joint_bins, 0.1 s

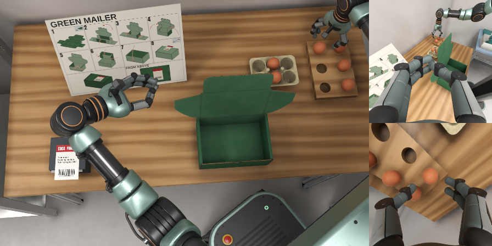R joints 23 35 60 32 -88 -28, 498 -529 96, 0 0 -100, 98 20 0, 57, tips 0 -38 146, 12 36 147, -12 37 146. L joints 47 10 64 78 -106 16, 614 112 393, -5 -91 -41, -100 6 0, 0, tips 0 4 145, 12 -5 146, -12 -4 146. Torso joints 850. Base. Camera 264 276 1322, 23 -18 -96, -61 -79 0

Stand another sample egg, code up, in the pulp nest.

130 124 117 124 137 124 116 128 128 128 128 128 128 128 128 128 128 128 128 128 128 128 0 128 128 128 128 128 128 128 128 128 128 128 128 128
